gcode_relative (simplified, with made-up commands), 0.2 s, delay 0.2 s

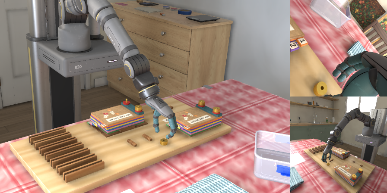R 671 -5 65, 0 1 -100, 98 21 0, 34, tips 12 16 104, 20 63 105, 6 62 105. Base. Camera 1417 -647 600, -73 56 -39, 59 81 4

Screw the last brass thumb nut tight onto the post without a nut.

G91 G1 X-1.2 Y2.1 Z-8.5 A0.0 B0.0 C0.0 S33.8
